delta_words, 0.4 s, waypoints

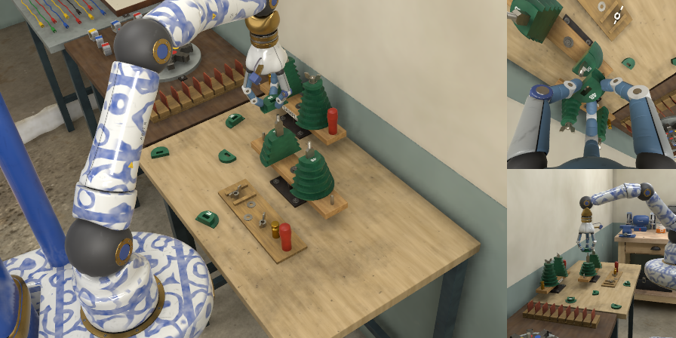R -42 822 1153, 0 100 0, -70 0 72, 32, tips 0 -24 146, 20 12 146, -21 12 146. Base. Camera 1040, -7 67 74, 100 10 0

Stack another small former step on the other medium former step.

R right 8 down 14 near 14 cw 1 close 15t500512495i485491492m515489492 B500500500
